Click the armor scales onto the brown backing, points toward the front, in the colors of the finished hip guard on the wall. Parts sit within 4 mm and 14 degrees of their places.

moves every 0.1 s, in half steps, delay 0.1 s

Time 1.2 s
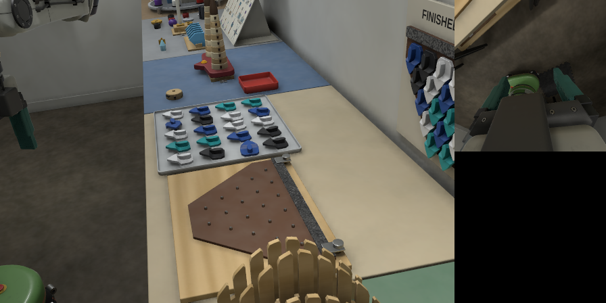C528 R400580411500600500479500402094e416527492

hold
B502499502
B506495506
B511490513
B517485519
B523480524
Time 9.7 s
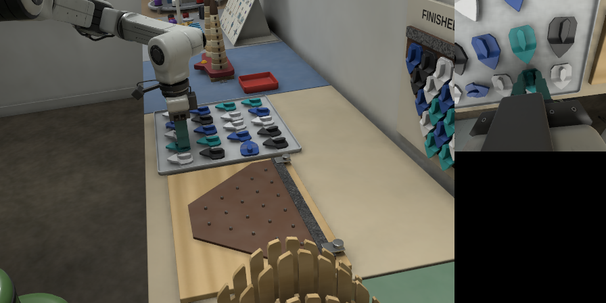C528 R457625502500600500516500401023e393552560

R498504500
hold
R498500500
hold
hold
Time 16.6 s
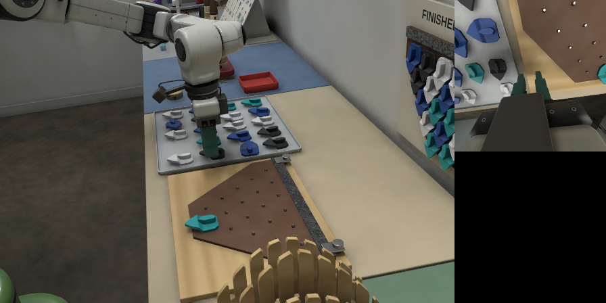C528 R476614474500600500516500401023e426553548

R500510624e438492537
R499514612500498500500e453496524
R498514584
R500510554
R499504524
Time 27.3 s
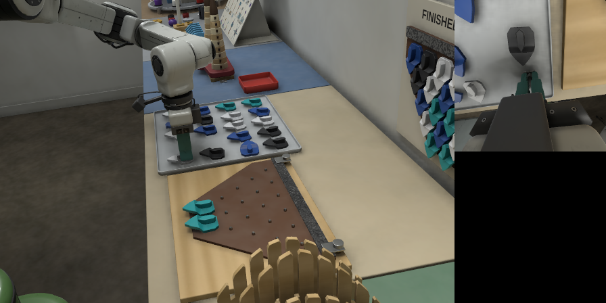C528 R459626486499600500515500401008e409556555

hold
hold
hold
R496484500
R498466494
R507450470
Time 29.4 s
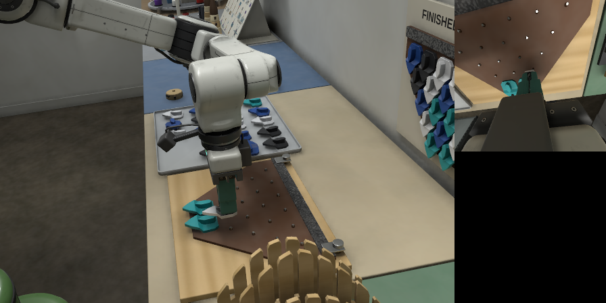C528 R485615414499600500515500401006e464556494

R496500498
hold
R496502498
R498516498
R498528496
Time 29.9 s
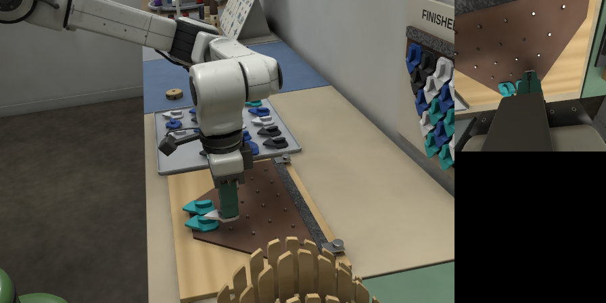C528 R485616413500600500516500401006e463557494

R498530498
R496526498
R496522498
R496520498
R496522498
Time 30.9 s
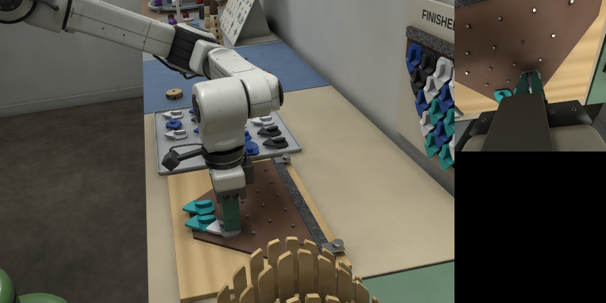C528 R485622413500600500516500401011e462559493

hold
R498498498502500500512
hold
hold
hold
hold
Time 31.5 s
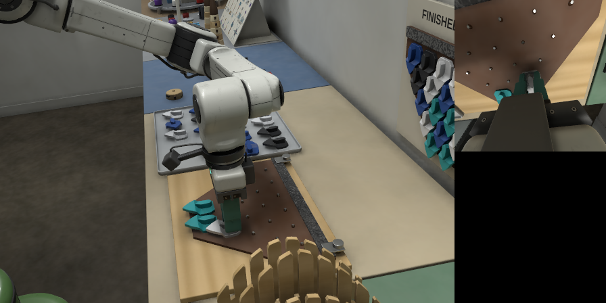C528 R486622413500600500516500401023e462559493

hold
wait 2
R496486498
R498472504500502500500
R502466534500512500500
R509468570500526500500
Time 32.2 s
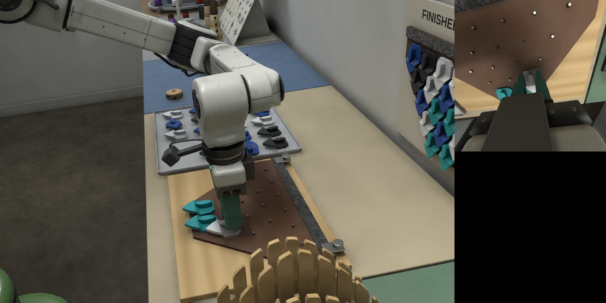C528 R486618415500600500514500401023e463557496

R513476599500548500500e482480585
R515484609500568500500e476476591
R517490613500576500500e468478589
R517494615500578500500e462480582
R517500615500580500500e461482572
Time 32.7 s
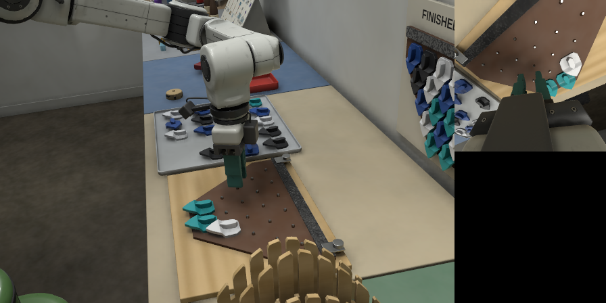C528 R490614443501600500462500408023e454549522

R517502615500580500500e461486562
R517504615500580500500e462490552
R517506613502580500500e464490544
R515510605502580500500e473496529
R514514593500576500500e481502517
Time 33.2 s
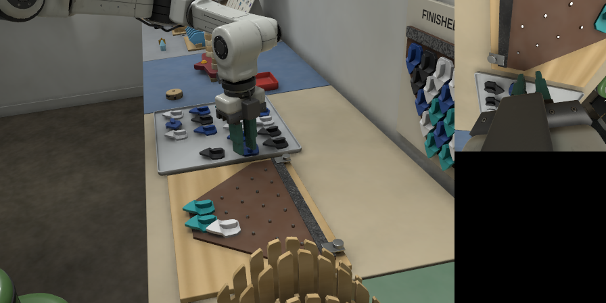C528 R495615474500600500409500458023e440541542

R509512566500558500500
R504508540500538500500
R501504516500518500500
R500502504
hold
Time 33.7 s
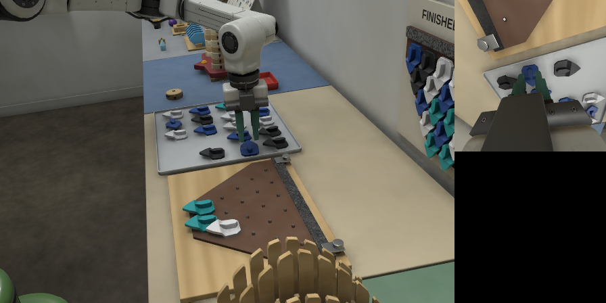C528 R497618487500600499400500494023e435540547

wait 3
R498498498
R500498498
hold
R498498498
hold
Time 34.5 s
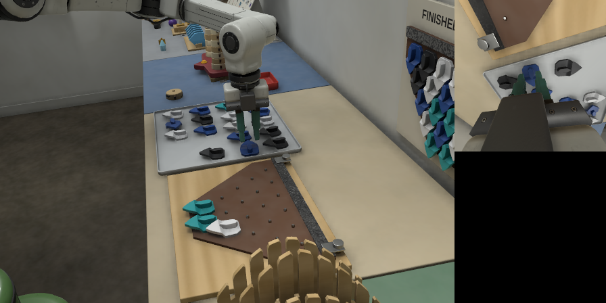C528 R497618487500600500400500494023e435540547

hold
R496516498
R496532500
R496536500
R496528498500500500477
R498518498
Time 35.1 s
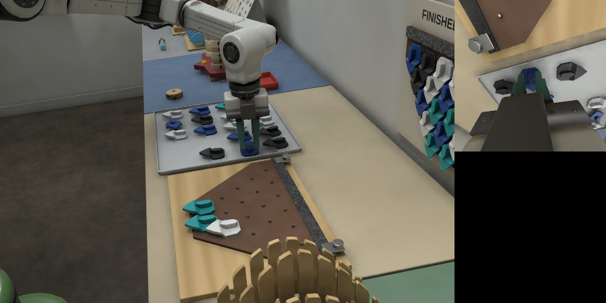C528 R497624487499600499400499494023e435544546

R498508498
hold
hold
hold
hold
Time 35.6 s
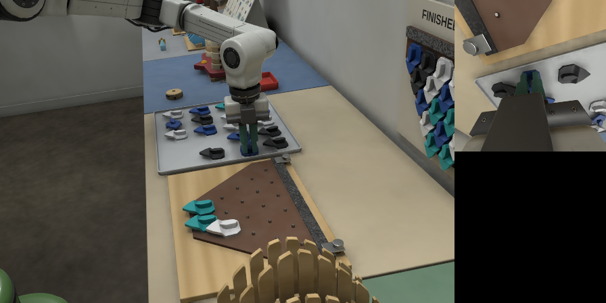C528 R497626487499600500400499494010e435544545

hold
hold
hold
hold
R498482498
R498464494500498500500e531498475
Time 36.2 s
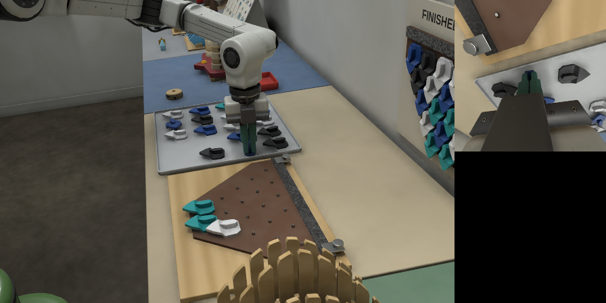C528 R497625487499600500400499494006e435544546

R493448470500488498500e539492470
R485442439500472500500e548504458
R476452411500444500500e557530439
R475470391500420500500
R471484381500410500500
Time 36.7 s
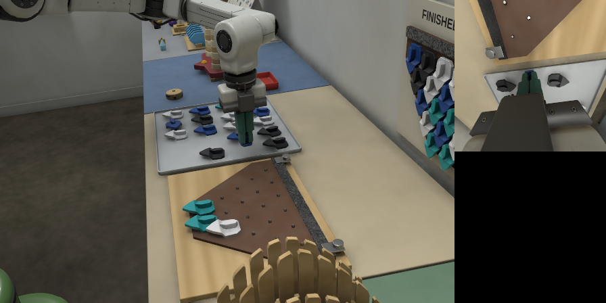C528 R494613473500600500407500464006e442543539

R469492380500408500500
R470498378500406500500e561544401
R468502376500404500500
R469508380500404500500
R471514391500404500500
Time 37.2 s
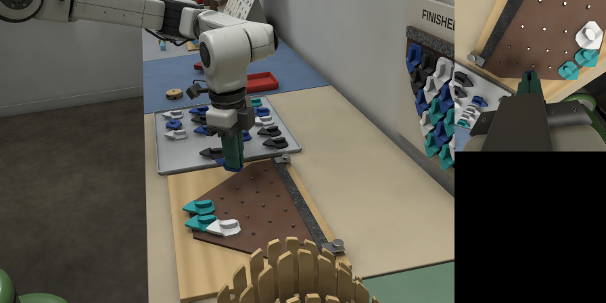C528 R487612442500600500466500406006e456553516

R478514417500424500500
R485512445498450500500e508528448
R491506472498474500500
hold
hold
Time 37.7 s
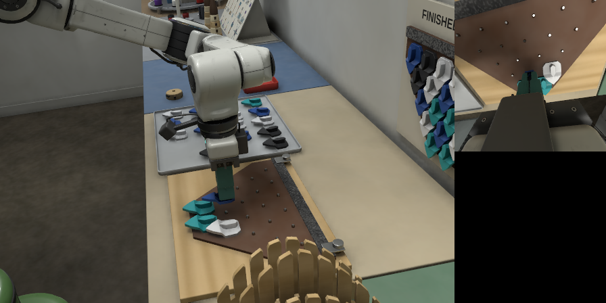C528 R484615426500600500516500401006e459559505

R496500498500500500500
hold
hold
R494512498
R494528498
R494532496
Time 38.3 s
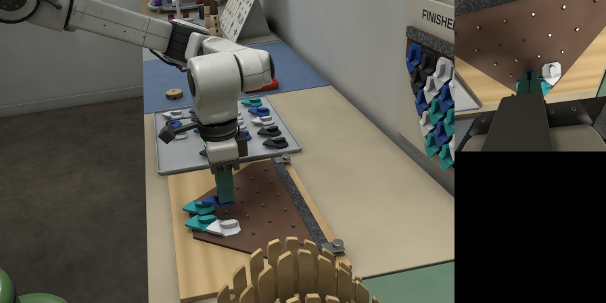C528 R483618426500600500516500401007e458561505

R496526496
R496522498
R496520498
R496520498
R496526498
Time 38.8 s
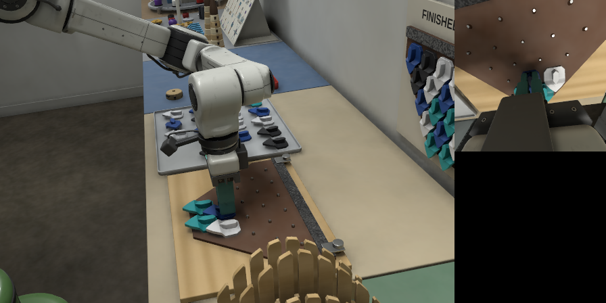C528 R483622426500600500516500401010e457563505

R496516498
R496500498
R496496498
hold
R496494498
hold
R496494498502500500512
R496496498
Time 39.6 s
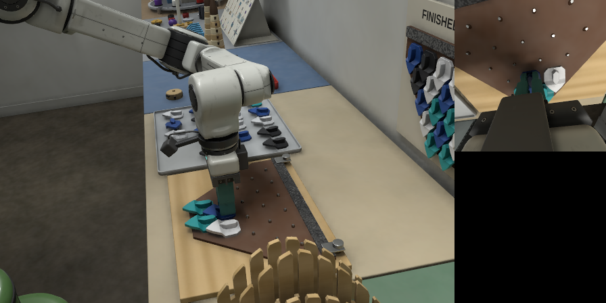C528 R483622426500600500516500401011e457563505

hold
R496498498500500500500
R496498498
hold
hold
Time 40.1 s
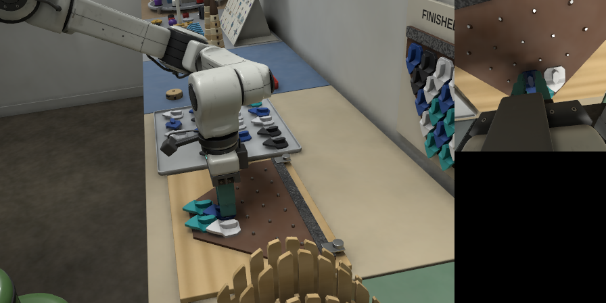C528 R483622426500600500516500401023e457563505

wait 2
R496484500e506492496
R492468510
R482464543
R470472581
R465480606500502500500e450498594
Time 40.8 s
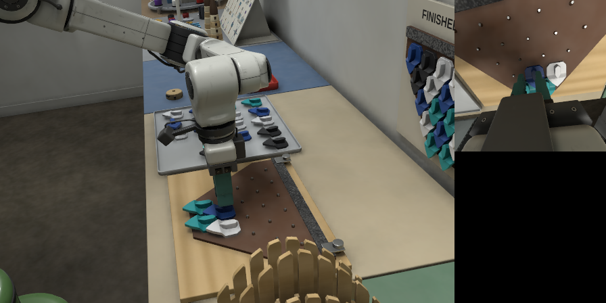C528 R481616432500600500516500401023e454561514

R461488614e437494599
R458492620500504502500e425494599
R458496620500504502500e418494592
R460498622502504500500
R460500622502504500500
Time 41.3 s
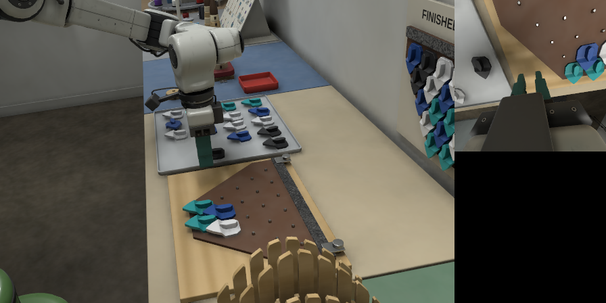C528 R471614464500600500513500401023e431557542

R460502622
R460504620500502502500e405480558
R460506620500504502500e408476548
R460508620e412478536
R463510616502502500500
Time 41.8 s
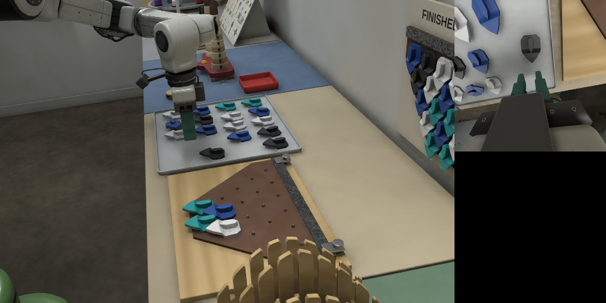C528 R461615497500600500510500400023e397550560

R467512605502502500500
R474512577500502500500
R484510549500502500500
R491506526
hold
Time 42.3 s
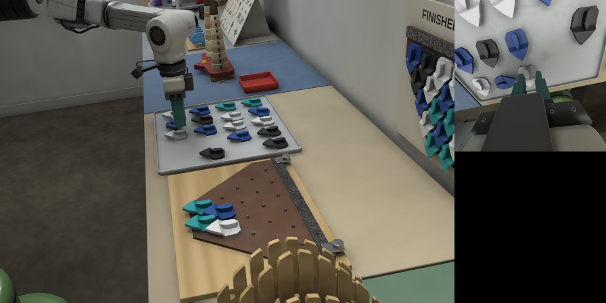C528 R454618518500600500508500400023e379546563

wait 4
R498500502
hold
hold
hold
R496518502
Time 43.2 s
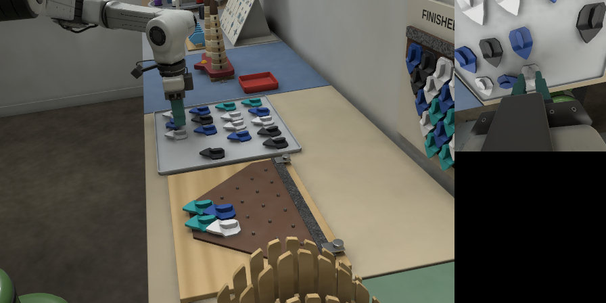C528 R454618518500600500508500400023e379546563

R496534502500498498500
R496536500
R498526500500500500477
R498518502
R498510502
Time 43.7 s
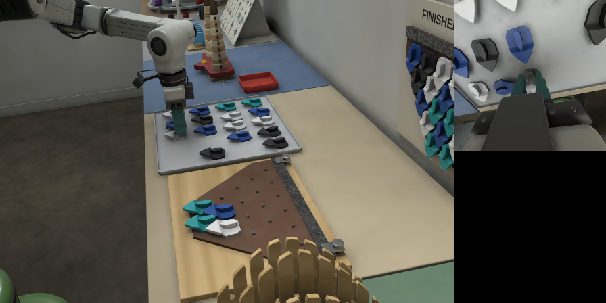C528 R454625518500600500509500400023e378550562

hold
hold
R498500500
hold
hold
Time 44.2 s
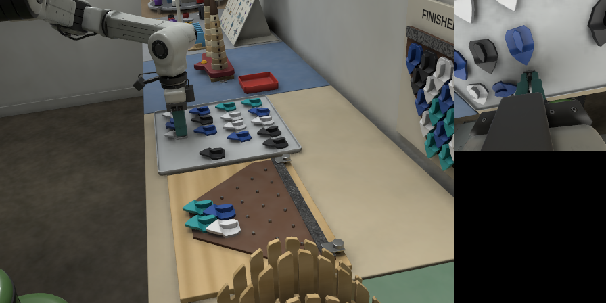C528 R454626519500600500508500400009e378550562

hold
hold
hold
R498482500e552502498
R498462494e556494501
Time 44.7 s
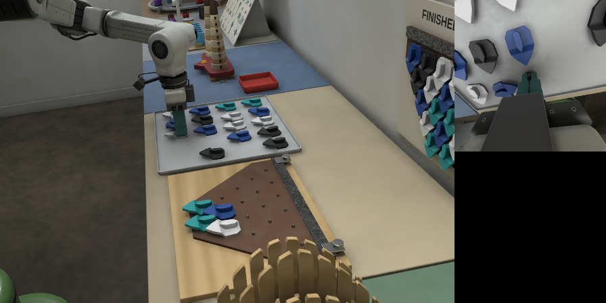C528 R454624518500600500508500400006e378549562

R510446464e582496498
R521444429500498500500e617510487
R533458399500496500500e645522475
R536474379e662534457
R538486372500498500500e667540440
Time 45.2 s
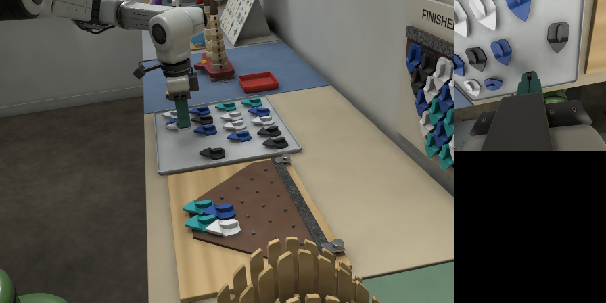C528 R461613499500600500510500401006e400549560

R538490370500496500500e660538427
R540496370e650536411
R540500368500496498500e639534400
R538504368e625532392
R536506368498496498500e611526387
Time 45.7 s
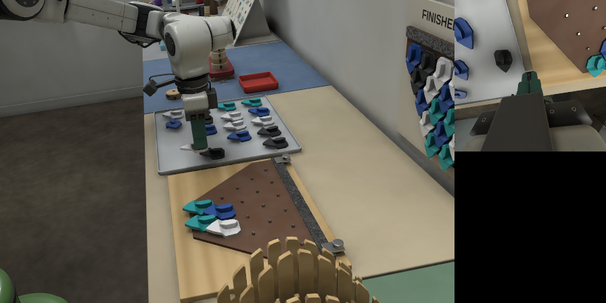C528 R473612465500600501514501401006e435556540

R536508374e593520388
R533512385498498500500e575518393
R524512413500498500500
R515510445
R505506474
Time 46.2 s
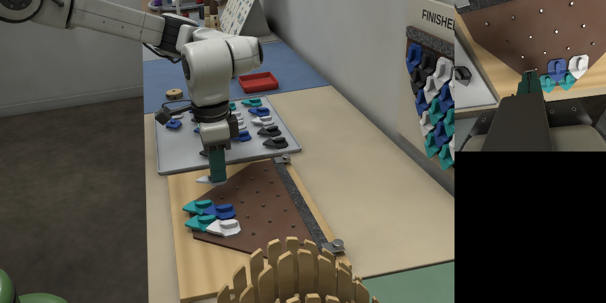C528 R481615439500600501516501401006e453559517

R498502490
hold
hold
R498514496
R498530494
R496532496
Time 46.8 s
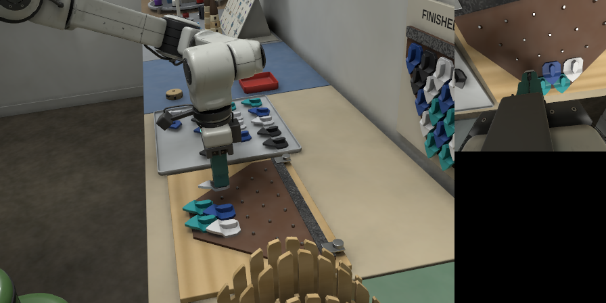C528 R481617438500600500516500401006e453561516

R496524498
R496520498
R496522498
R496522498
R498524496
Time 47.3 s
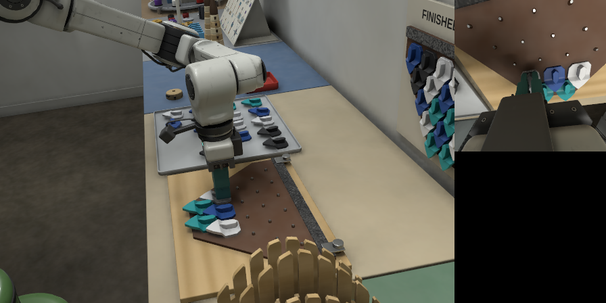C528 R481622438500600500516500401010e451563516

R498512496e502506490
R498498496e506500492
R498496498e504502492
Re502504490
R498494496
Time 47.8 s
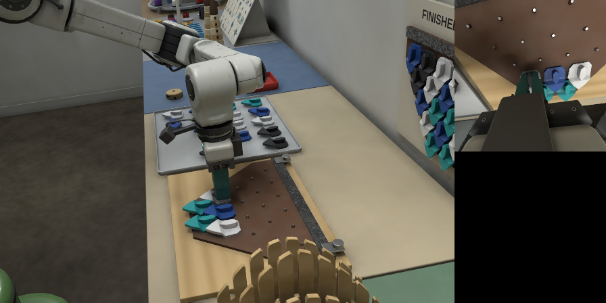C528 R481622438500600500516500401011e451563516

hold
R498494496500500500512
R498496498
hold
hold
R496498496
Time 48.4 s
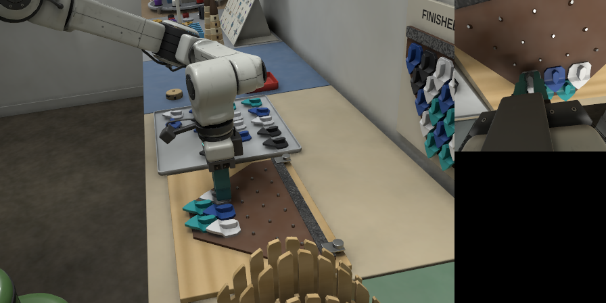C528 R481622438500600500516500401023e451562516

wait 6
R496500496
hold
hold
hold
R496482500
R498466510
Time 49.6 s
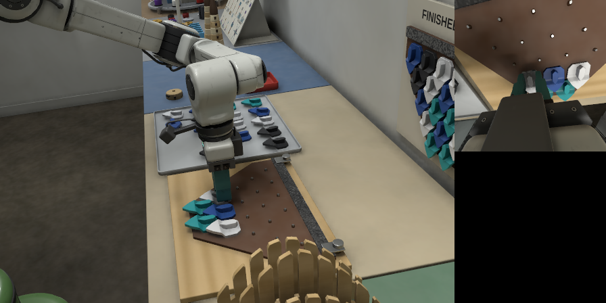C528 R481622438500600500516500401023e452562516

R506464546500498500500
R514470587e471482561
R521478613500496500500e457482574
R522486623500496500500e449486572
R524494627500494500500e447490564
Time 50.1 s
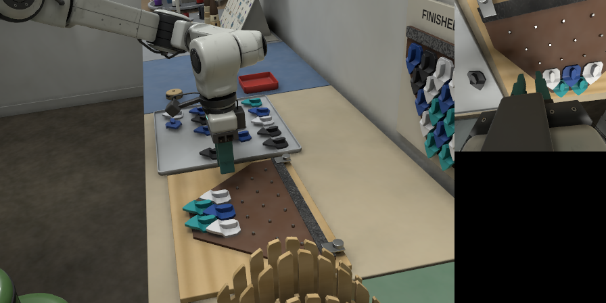C528 R485614458500600500518500402023e441556534

R524498627500494500500e449490554
R524502627500494500500e456492540
R522506625e463496528
R523512619500496500500e475500517
R521514609500494500500
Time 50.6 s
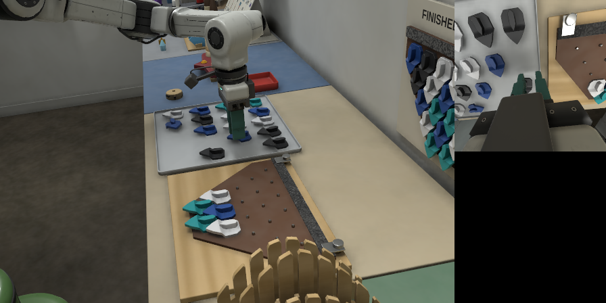C528 R492615492500600499522499403023e423552550

R514514581
R508510550
R503506522502498498500
hold
hold
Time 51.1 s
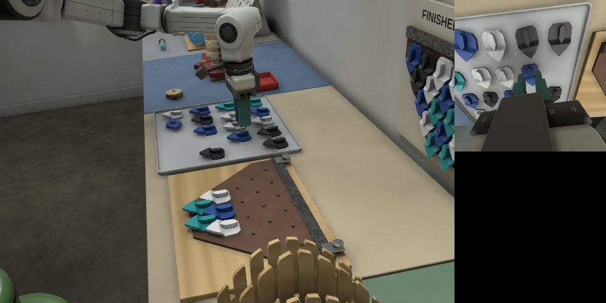C528 R495618508500600500526500403023e418552553

R498498496500500500500
R498502498
R498516498
R498532498
R498534498
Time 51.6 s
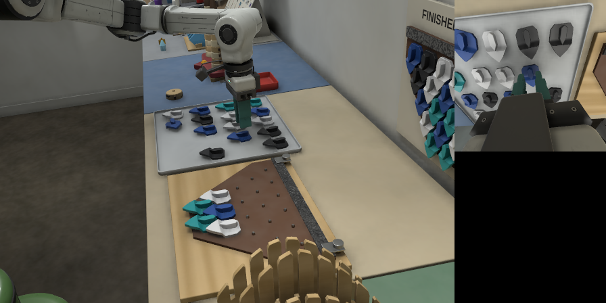C528 R495620508500600500526500403023e418554552

R498528498500502500477
R498518498
R498508498
R496502500
hold
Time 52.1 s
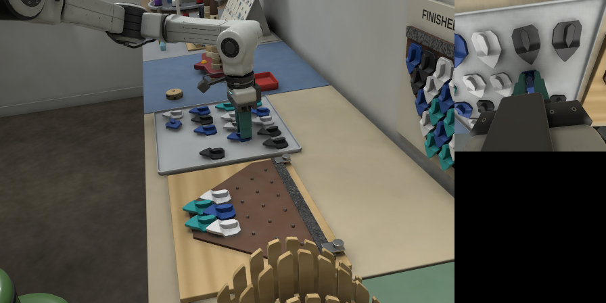C528 R495626508500600500525500403012e418556551

hold
R498500498
hold
hold
hold
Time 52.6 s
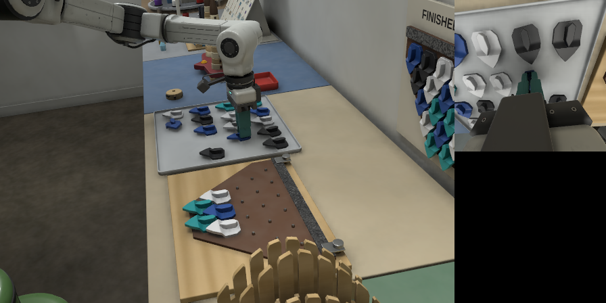C528 R495626508500600500525500403007e418556551

R498480498e541496480
R498460492e545488482
R500446460e557490473
R498448420e576496457
R497458390500502500500e593500442
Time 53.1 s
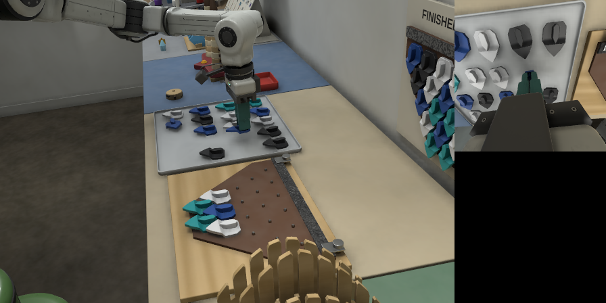C528 R495616500500600500525500403006e423552550

R498472372e599510426
R498484364498504500500e600516414
R496490362e596518406
R496494364498504500500e591518400
R496496364500504500500e585518394
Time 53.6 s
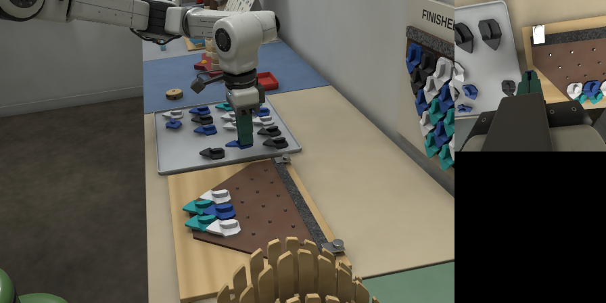C528 R495612465500600500522500402006e443552534

R496498364500504500500e579516386
R496500362e572514381
R496504362498504500500e560514381
R494506364e550514376
R494510370498504500500e540510378
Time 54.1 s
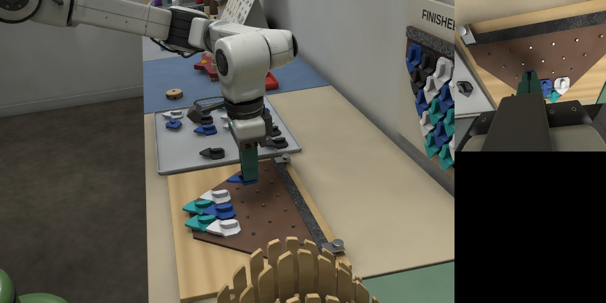C528 R495612429500600500519500402006e461554506

R494512380500504498500
R494510410500504498500
R495508442
R497504472
hold
